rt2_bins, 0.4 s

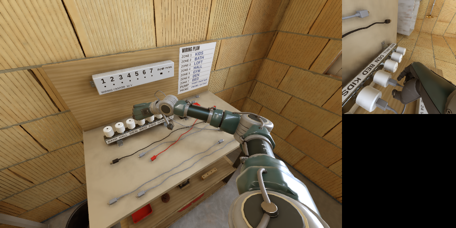R 665 -197 144, 85 -8 -52, 5 100 -7, 15, tips 15 26 124, 15 70 125, 6 42 73, -10 40 65, -22 39 59. Base. Head -33 41. Camera 125 -51 599, 64 -41 -65, -54 -84 0

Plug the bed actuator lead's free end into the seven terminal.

0 118 129 138 128 128 128 209 128 127 127 128 130 127 128 129 129 128 128 128 128 128 128 128 128 128 128 128
